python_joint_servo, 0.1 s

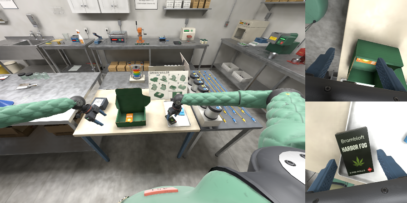R joints 64 65 -93 115 72 -63 37, 624 -336 52, 3 14 -99, 25 -96 -13, 78. L joints 87 55 -111 108 105 -50 -59, 687 210 137, -9 -46 -88, 98 -20 0, 80. Torso joints 805. Base. Camera 142 -24 769, 69 -20 -69, -27 -96 0
right.servo_j([1.117, 1.141, -1.622, 2.001, 1.252, -1.100, 0.654])
right.gripper.move(0.078)
left.servo_j([1.510, 0.957, -1.942, 1.887, 1.841, -0.877, -1.032])
left.gripper.move(0.080)
torso.move(0.805)
base.move(0.000, 0.000, 0.000)

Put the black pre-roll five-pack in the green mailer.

right.servo_j([1.096, 1.125, -1.626, 1.980, 1.232, -1.080, 0.658])
